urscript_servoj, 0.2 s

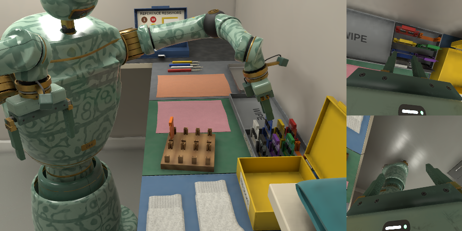R joints 143 62 -100 126 -105 121 -156, 417 -257 185, 0 0 -100, -2 -100 0, 110. L joints 126 46 -107 88 115 -103 118, 644 328 109, 25 24 -94, 69 -72 0, 39. Torso joints 168. Base. Camera 1088 -557 595, -61 65 -46, 74 68 -2
servoj([2.4956, 1.0737, -1.7426, 2.1909, -1.8305, 2.1079, -2.7225]) # right
rq_move(0) # right
servoj([2.1979, 0.7947, -1.8621, 1.5415, 2.0126, -1.8009, 2.0543]) # left
rq_move(165) # left
set_torso([0.168])
set_base([0.000, 0.000, 0.0000])

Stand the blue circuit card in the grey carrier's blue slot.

servoj([2.1717, 0.8050, -1.8626, 1.5590, 1.9766, -1.7682, 2.0599]) # left
rq_move(188) # left
set_base([0.000, 0.000, -0.0004])
